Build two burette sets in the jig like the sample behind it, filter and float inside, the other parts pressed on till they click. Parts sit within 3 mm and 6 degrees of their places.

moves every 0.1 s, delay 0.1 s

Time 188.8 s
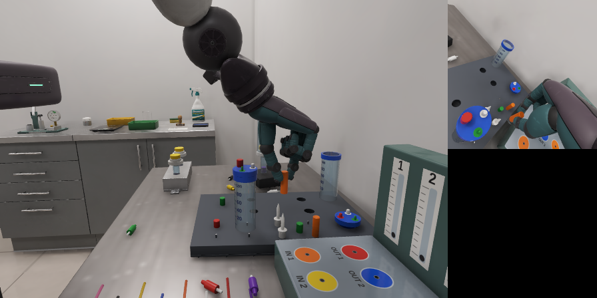C514 R525534352504600501595496531000t515536625i516557625m507545563r490543556l478541551e449412320

R492498472
R493503480499500502500
R496504489
hold
R499500498500500500500
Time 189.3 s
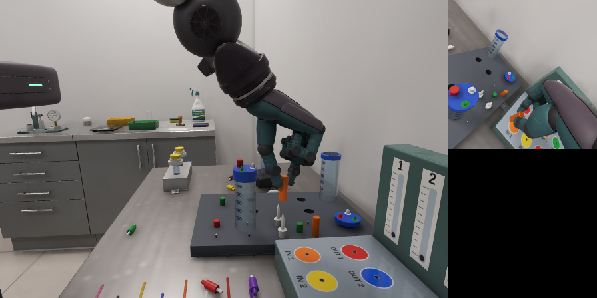C514 R523533342500600500595500531000t515536625i516557625m507545563r490543556l478541551e444413313

hold
hold
hold
R500500505
R502501512500500499500
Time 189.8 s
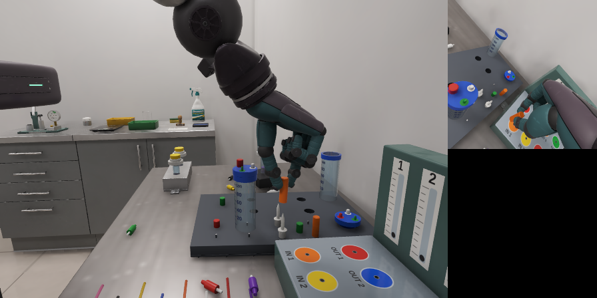C514 R523533341500600500595500531000t515536625i516557625m507545563r490543556l478541551e444413313

R504507521501500498500
R506514529501500497500
R506520531501500497500
R506522529501500497500
R504520521501500497500
